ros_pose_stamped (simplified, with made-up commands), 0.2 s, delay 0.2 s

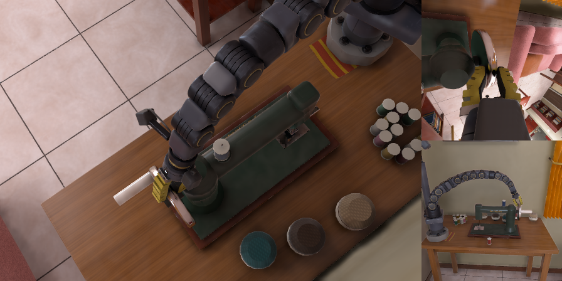R 631 -123 240, 45 -6 -89, 83 -35 44, 16. Camera 694 37 941, -24 -20 -95, -56 83 -4
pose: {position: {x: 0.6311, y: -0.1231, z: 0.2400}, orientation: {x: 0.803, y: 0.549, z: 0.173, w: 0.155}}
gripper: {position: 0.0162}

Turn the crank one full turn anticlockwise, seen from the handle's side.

pose: {position: {x: 0.6196, y: -0.1653, z: 0.2220}, orientation: {x: 0.808, y: 0.515, z: 0.279, w: 0.063}}
gripper: {position: 0.0090}
